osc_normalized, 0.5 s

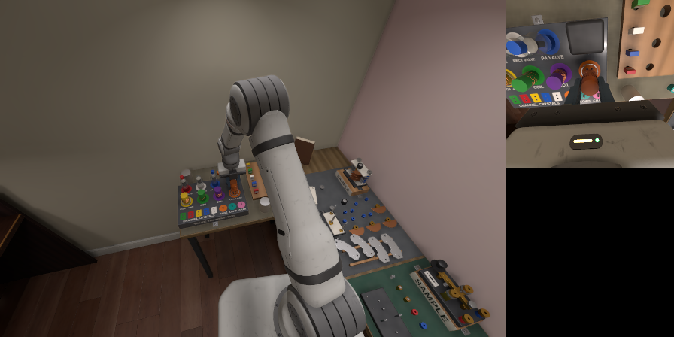R 582 164 824, 0 0 -100, 13 -99 0, 30. Base. Camera 4 142 1528, 68 -8 -73, -11 -99 0

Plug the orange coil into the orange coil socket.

[-0.005, 0.002, -0.047, 0.000, 0.000, 0.000, 0.65, 0.000, 0.000, 0.000]
